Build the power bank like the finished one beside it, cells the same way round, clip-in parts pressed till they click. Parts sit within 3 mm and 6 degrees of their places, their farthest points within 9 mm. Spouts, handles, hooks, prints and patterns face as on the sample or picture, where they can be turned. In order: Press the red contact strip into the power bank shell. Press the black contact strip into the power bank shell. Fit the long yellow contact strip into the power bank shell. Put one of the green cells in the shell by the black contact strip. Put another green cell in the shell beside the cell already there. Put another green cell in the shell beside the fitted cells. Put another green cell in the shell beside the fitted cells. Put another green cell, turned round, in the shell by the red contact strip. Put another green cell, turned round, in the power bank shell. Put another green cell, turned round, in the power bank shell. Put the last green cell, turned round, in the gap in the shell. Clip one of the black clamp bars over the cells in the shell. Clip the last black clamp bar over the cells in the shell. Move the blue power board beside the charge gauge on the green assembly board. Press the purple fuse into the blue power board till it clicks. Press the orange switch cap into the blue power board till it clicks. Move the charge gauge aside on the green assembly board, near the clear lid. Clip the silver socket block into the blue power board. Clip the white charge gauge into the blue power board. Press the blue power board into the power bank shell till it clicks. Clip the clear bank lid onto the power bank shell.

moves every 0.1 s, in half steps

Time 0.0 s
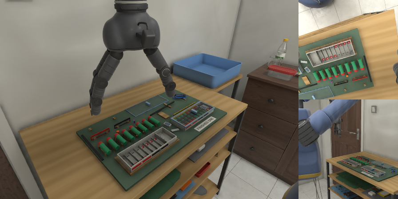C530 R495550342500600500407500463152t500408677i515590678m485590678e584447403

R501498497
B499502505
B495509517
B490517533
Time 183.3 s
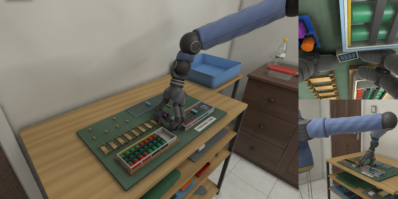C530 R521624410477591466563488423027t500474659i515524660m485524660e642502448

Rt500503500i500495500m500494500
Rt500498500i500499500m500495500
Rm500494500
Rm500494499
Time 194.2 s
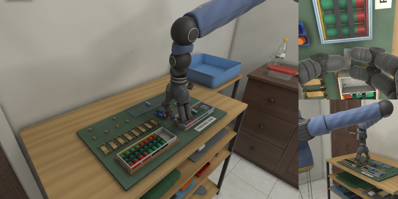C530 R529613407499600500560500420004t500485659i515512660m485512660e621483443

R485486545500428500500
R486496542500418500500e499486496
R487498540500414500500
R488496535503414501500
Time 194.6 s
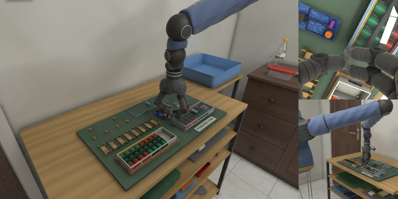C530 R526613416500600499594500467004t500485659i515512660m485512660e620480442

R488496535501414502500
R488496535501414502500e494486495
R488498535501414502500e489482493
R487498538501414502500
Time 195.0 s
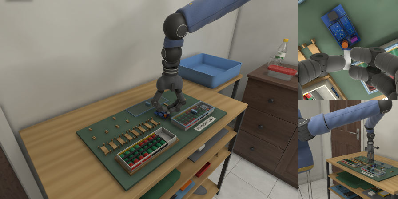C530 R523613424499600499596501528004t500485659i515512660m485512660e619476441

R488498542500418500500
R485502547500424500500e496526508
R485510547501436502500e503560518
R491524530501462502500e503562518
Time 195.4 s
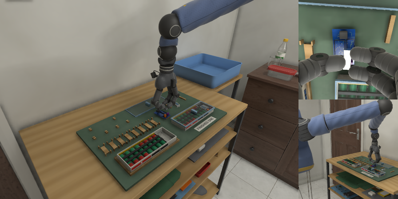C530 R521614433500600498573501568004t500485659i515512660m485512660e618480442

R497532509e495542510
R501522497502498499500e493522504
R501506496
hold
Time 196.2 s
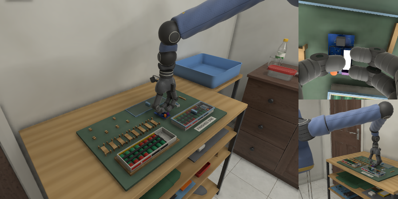C530 R520621435499600499568501573004t500485659i515512660m485512660e618486443

R499508498
hold
hold
Rt500512492i500490495m500491496
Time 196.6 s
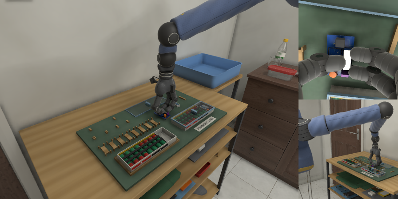C530 R520621435500600500568500574005t500485659i515512660m485512660e617486443

Rt500519488i500485492m500486493
R501500497t500522484i500482489m500483490
R501504497i500481489m500482490
R501506497t500523484
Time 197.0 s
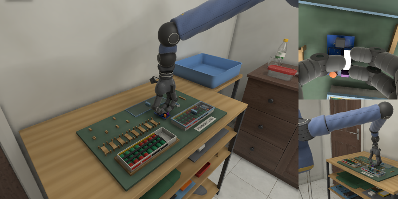C530 R520621435500600500568500574004t500485659i515512661m485512660e617487443

R501508497
R501512497
R501516497
R501520497t500522484i500480488m500481488
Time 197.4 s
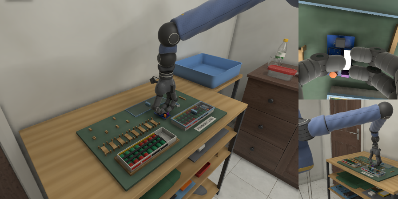C530 R520622435499600500568500574004t500485659i515512660m485512660e617487443

R501524497
R501526497
R501528497
R501528497
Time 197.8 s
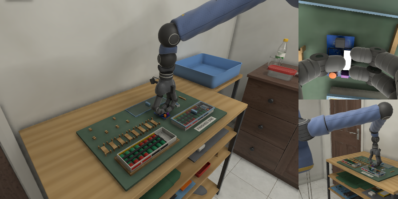C530 R520622435499600500568501574005t500484658i515512660m485512659e617487444

hold
hold
R501522497t500520488i500483491m500483491
R501514497t500516491i500485493m500486493
R501508497t500514493i500488495m500488495
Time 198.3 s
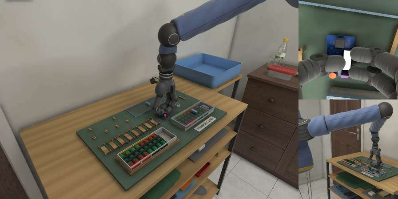C530 R520622435499600500568501574005t500484658i515512660m485512659e617488444

R501502497t500512494i500489495m500489495
R501500496500500500500i500490496m500490496
R501498496t500511495i500491496m500491496
Rt500510495
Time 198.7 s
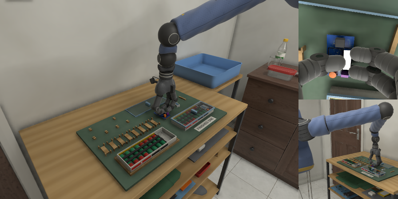C530 R520622435499600500567501574004t500485659i515512660m485512660e618487444

Rm500492496
Rt500509495i500492496
hold
Rt500507496i500494497m500494497
R501498497t500502499i500498499m500498499
Rt500499500i500501500m500501500
Rt500498500i500502500m500502500
Rt500496500i500504500m500504500
Rt500495500i500505500m500505500
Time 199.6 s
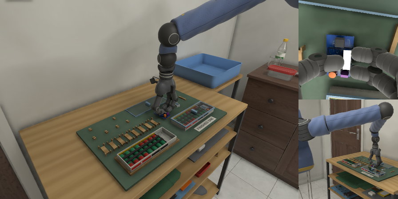C530 R520622435500600499567501574008t500482659i515513660m485513660e618487444

Ri500506500m500506500
hold
hold
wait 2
R499494496
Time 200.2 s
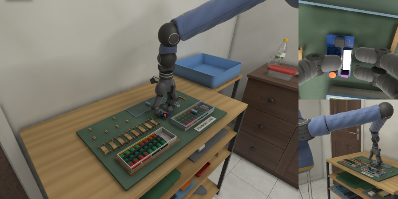C530 R520622435500600500568501574018t500479659i515519660m485519660e618487444

R499488498
R505476503500502500500
R512466511500506500500
R534468535500520500500e539490503
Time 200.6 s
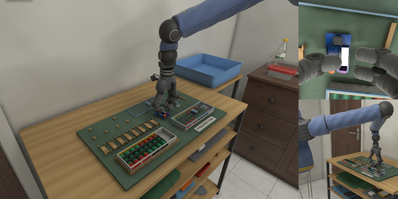C530 R521618436499600499569501572018t500479659i515519660m485519660e620485443

R554478559500534500500
R567490573500544500500
R566498572501544497500
R551502555501532497500
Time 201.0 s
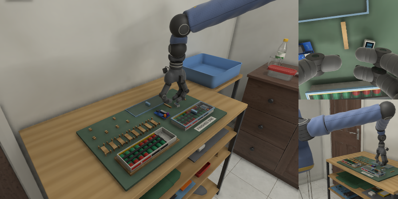C530 R534616450499600499586501551018t500479659i515519660m485519660e634486445

R532502536501518497500
R517502516502508499500
hold
R501498497
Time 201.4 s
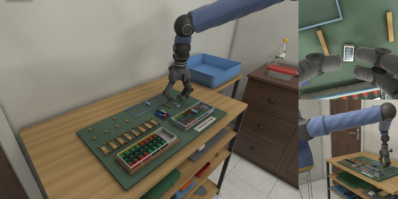C530 R538616455500600500590500543018t500479659i515519660m485519660e638488445

hold
R499498498
R501510496
R503522495e492512502
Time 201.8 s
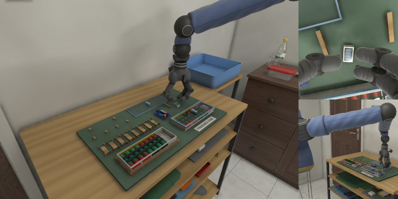C530 R538618455500600500590500543018t500479659i515519660m485519660e638488445

R503526495e492512502
R501522496
R501514496
R501510497
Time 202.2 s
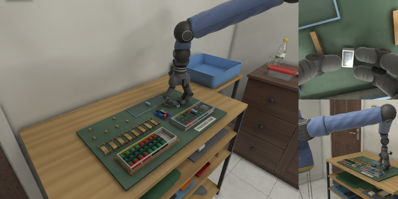C530 R539623455500600500590500543018t500479659i515519660m485519660e637490446

hold
hold
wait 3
Rt500507500i500495500m500495500
hold
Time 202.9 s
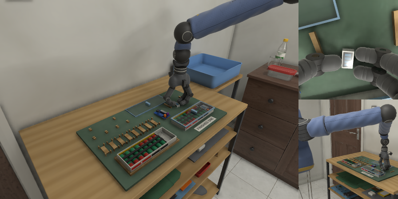C530 R539623455500600500590500543016t500480659i515518660m485518660e637490446

Ri500494500m500495500
Rt500500499i500499499m500499499
Rt500503497i500497498m500497498
hold
